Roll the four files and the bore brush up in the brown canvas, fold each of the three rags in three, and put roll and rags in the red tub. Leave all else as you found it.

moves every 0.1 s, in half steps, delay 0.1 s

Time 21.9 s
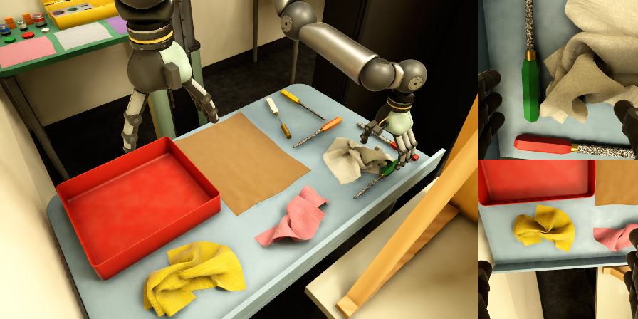C544 R471583362500600500580500560126t500425645i523574647m500574647r477574647e404493390 L602659423503600496440504580107t500563646i523439647m500438647r477439647e541589483

L504498493498500499500t500492500i500506500m500505500r500506500
L506498492t500494499i500505500m500507500r500505500
L506498494t500494499i500506500m500510500r500506500
L506498494498498499500t500494500i500505500m500510500r500505500
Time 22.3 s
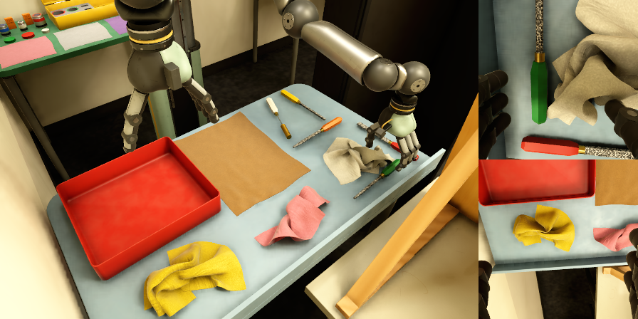C544 R471583362500600500580500560126t500425645i523574647m500574647r477574647e404493390 L604659421503600496440505580092t500554645i523446647m500445647r477446647e541587481

L504498493t500494500i500506500m500504500r500506500
L504498493t500494500i500505500m500504500r500505500
L506496494498500499500t500493500i500506500m500504500r500506500
L505498496t500493500i500505500r500505500
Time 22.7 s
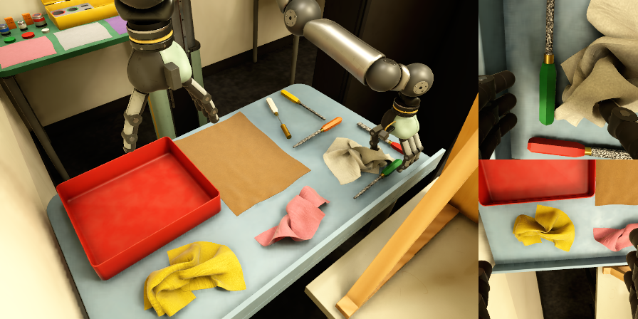C544 R471583362500600500580500560126t500425645i523574647m500574647r477574647e404493390 L605659419503600495439506579078t500548645i523452647m500452647r477452647e542585479

L505498496t500493500i500506500m500505500r500506500
L505498496t500493500i500505500m500505500r500505500
L504498498498498499500t500493500i500506500m500506500r500506500
L504498498t500496500i500505500m500508500r500505500
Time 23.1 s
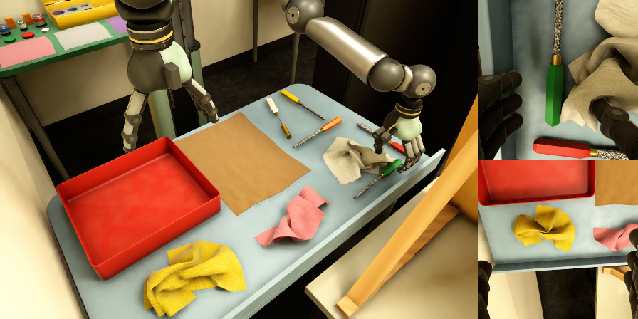C544 R471583362500600500580500560126t500425645i523574647m500574647r477574647e404493390 L606660418504600495439506579067t500542645i523458647m500457647r477458647e544583478

L501498498t500495500i500506500m500506500r500506500
L503496499t500495500i500505500m500505500r500505500
L502498501t500495500i500505500m500505500r500505500
L501498503t500495500i500505500m500505500r500505500
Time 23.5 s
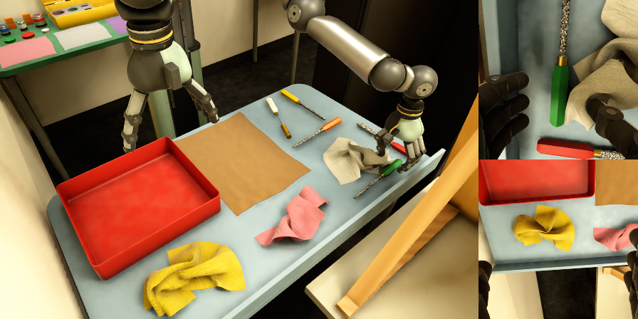C544 R471583362500600500580500560126t500425645i523574647m500574647r477574647e404493390 L607659416504600494438507578055t500536645i523464647m500464647r477464647e544581477

Li500505500m500505500r500505500
Lt500493498m500503499
Lt500483495i500508498m500509498r500508498
L501498503t500497500i500502500m500503500r500502500
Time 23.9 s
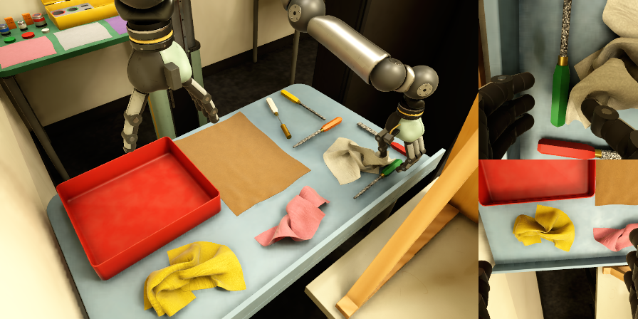C544 R471583362500600500580500560126t500425645i523574647m500574647r477574647e404493390 L607659416504600494438507578044t500531645i523469647m500469647r477469647e544581477

Lt500500501m500500501
Lt500492498i500506499m500505499r500506499
Lt500503501i500502500m500501500r500502500
Lt500503501
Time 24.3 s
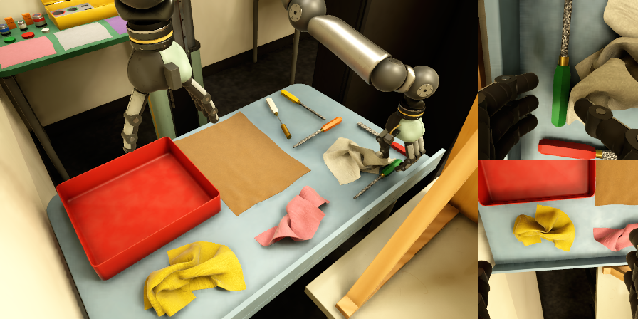C544 R471583362500600500580500560126t500425645i523574647m500574647r477574647e404493390 L607660416504600494438507578030t500523643i523475646m500475646r477475646e545581477

hold
hold
hold
L493500500
L489506495
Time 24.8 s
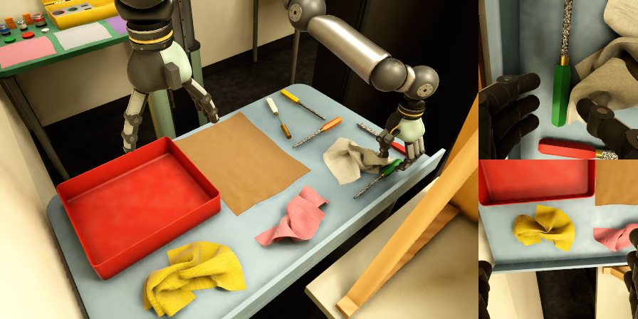C544 R471583362500600500580500560126t500425645i523574647m500574647r477574647e404493390 L607660416504600494438507578035t500527645i523474646m500474646r477474646e545581477

L484510492
L482512488500498500500
L483516489
L487516494
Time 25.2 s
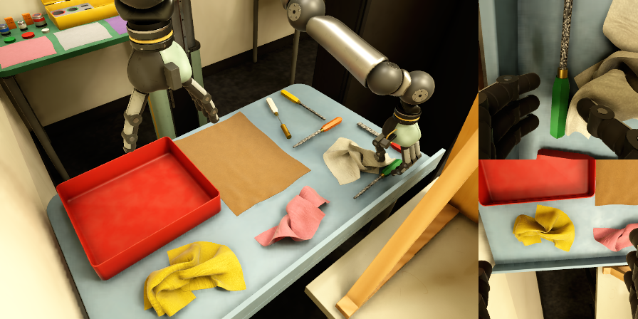C544 R471583362500600500580500560126t500425645i523574647m500574647r477574647e404493390 L604662413504600495438507578035t500527645i523474646m500474646r477474646e544580476

L491518499
L498516503
L501516506
L499516504
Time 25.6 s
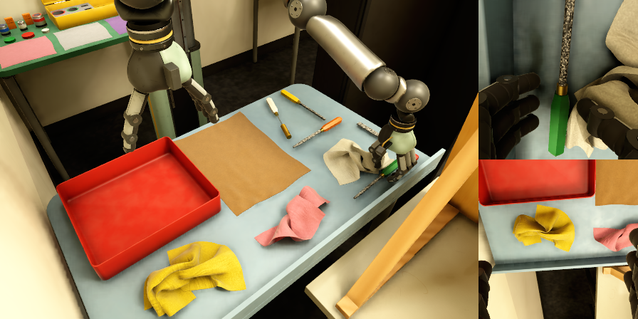C544 R471583362500600500580500560126t500425645i523574647m500574647r477574647e404493390 L603666412504600495438507578035t500527645i523474646m500474646r477474646e544578475

L499514504
L498512506497498501500t500501500
L502506508
L503506509500500500500
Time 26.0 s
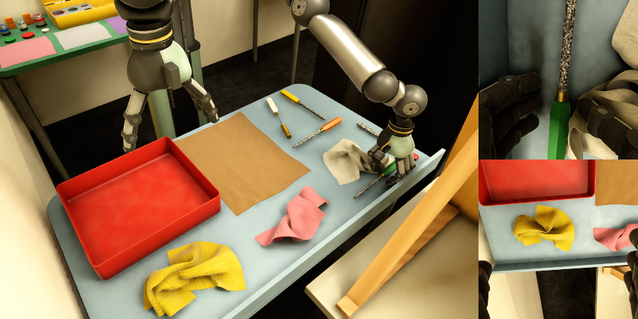C544 R471583362500600500580500560126t500425645i523574647m500574647r477574647e404493390 L603670412504600494437507578035t500527645i523476646m500474646r477474646e546577475

L507506512i500498500
L510508514i500497501
L510508514t500502501
L508508513
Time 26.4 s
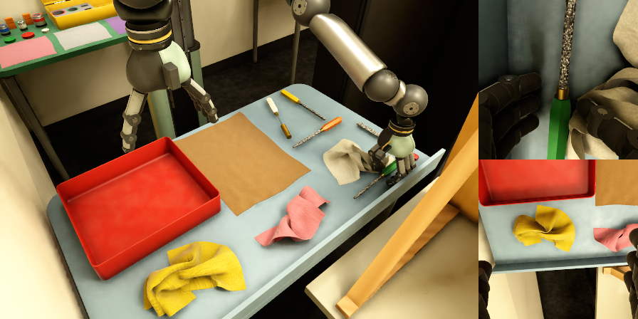C544 R470583362500600500580499560126t500425645i523574647m500574647r477574647e404493390 L604670413504600494438507578034t500526644i523476646m500474646r477474646e547577476

Lt500503501
Li500496500
Lt500504502
Lm500499501
Lt500501501i500500501m500501500r500501500
Lt500497501i500504500m500505500r500504500
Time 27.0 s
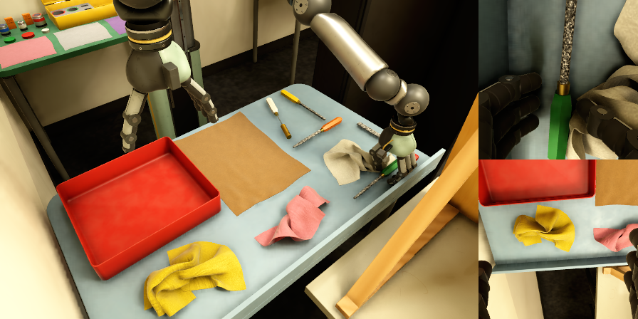C544 R470583362500600500580499560126t500425645i523574647m500574647r477574647e405493390 L605670413504600494438507578034t500526644i523476646m500474647r477474646e548577476

Lt500496501i500505500
L501508510i500506500m500505500r500504501
Lt500496500i500505500m500505500r500504500
Lt500496500i500505500m500505500r500505500
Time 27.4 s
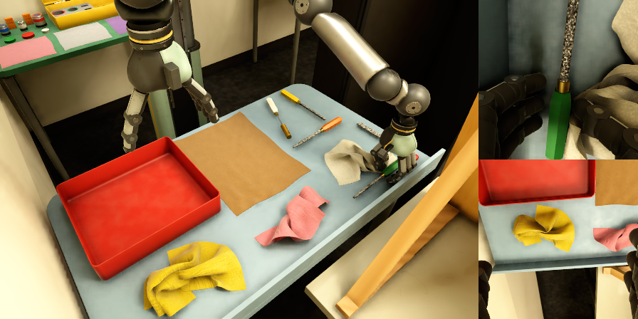C544 R471583362500600500580500560126t500425645i523574647m500574647r477574647e405493390 L605670414504600494437507578025t500522644i523481647m500480647r477478647e548576476

Li500505500m500505500r500505500
Lt500497501i500505500m500505500r500505500
Lt500502501i500505500m500500499r500502500
Li500506500m500499500r500499500
